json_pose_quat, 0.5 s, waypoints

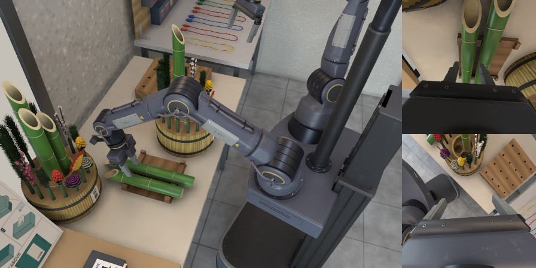R 429 -204 422, 13 28 -95, 91 -41 0, 110. L 533 350 108, -26 -7 -96, 27 -96 0, 47. Base. Camera -61 873 1142, 34 -58 -74, -84 -54 3
{"right": {"position": [0.429, -0.204, 0.422], "rotation": [0.084, -0.828, -0.538, -0.131], "gripper": 0.110}, "left": {"position": [0.533, 0.350, 0.108], "rotation": [0.019, 0.982, 0.134, -0.133], "gripper": 0.047}, "base": [0.000, 0.000, 0.000]}

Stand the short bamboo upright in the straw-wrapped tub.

{"right": {"position": [0.429, -0.205, 0.422]}, "left": {"position": [0.534, 0.352, 0.040], "rotation": [0.018, 0.981, 0.133, -0.138]}, "base": [0.000, 0.000, -0.001]}
